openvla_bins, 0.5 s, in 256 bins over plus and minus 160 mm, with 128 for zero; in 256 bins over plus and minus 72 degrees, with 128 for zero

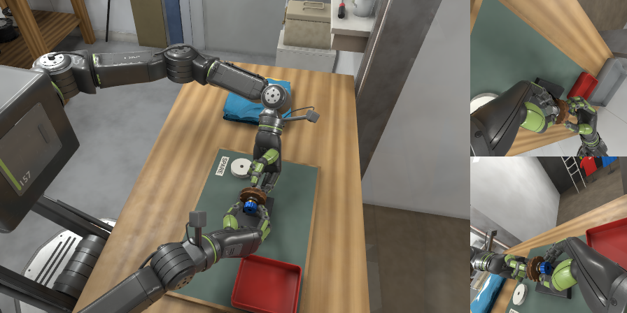R 32 117 767, 19 -49 85, 95 29 -4, 29, tips 15 26 124, 24 70 126, 6 69 125, -9 40 60, -21 40 54. L 50 71 812, -49 69 -54, -29 -71 -64, 15, tips 15 -33 124, 24 -62 125, 6 -63 124, -10 -43 56, -22 -42 51. Base. Camera 742, 1 -67 -74

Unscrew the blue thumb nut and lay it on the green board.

129 128 128 152 58 192 80 128 128 128 128 128 128 128 128 128 128 128 130 128 128 130 126 127 128 103 193 68 0 128 128 128 128 128 128 128 128 128 128 128 128 128 128 128 128 128 128
